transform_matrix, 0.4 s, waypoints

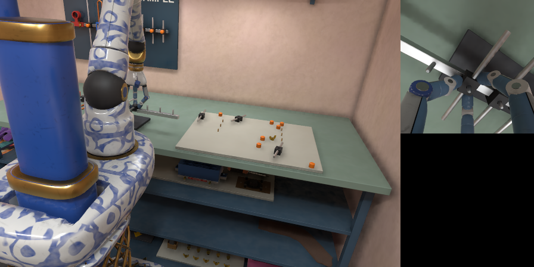R 461 114 90, -1 4 -100, 2 100 4, 25, tips 0 -16 146, 21 12 146, -17 11 147. Base. Camera -607 -417 500, 89 20 -41, 25 -97 6
matrix: -1.000 0.016 -0.011 0.461 0.016 0.999 0.041 0.114 0.011 0.040 -0.999 0.090; gripper: 0.025; thumb: 0.000 -0.016 0.146; index: 0.021 0.012 0.146; middle: -0.017 0.011 0.147
base: 0.000 0.000 0.000

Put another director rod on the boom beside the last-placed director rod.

matrix: -1.000 0.016 -0.011 0.461 0.016 0.999 0.040 0.114 0.012 0.040 -0.999 0.091; gripper: 0.028; thumb: 0.000 -0.019 0.146; index: 0.023 0.014 0.147; middle: -0.019 0.012 0.147
